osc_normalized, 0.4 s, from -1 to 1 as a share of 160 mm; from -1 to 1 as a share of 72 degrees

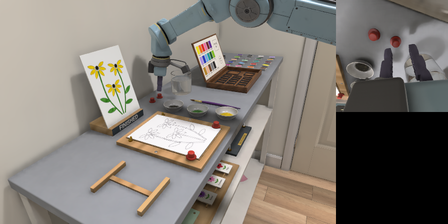R 780 -44 45, 13 2 -99, 48 -88 5, 29. Camera 304 664 355, 48 -76 -44, -86 -51 -5

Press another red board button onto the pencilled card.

[0.008, 0.012, -0.133, -0.037, -0.007, -0.023, 0.19]
